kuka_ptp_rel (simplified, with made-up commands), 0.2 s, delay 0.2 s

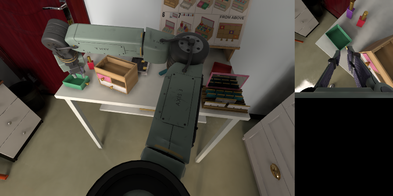R joints 33 103 -84 108 -99 76 54, 766 216 119, 42 16 -89, 39 -92 2, 20. Torso joints 618. Base. Camera 232 -12 543, 63 -10 -77, -16 -99 0

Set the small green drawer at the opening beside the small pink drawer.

PTP_REL {A1 0.61, A2 -2.61, A3 0.11, A4 -1.10, A5 1.00, A6 -3.24, A7 -9.16}
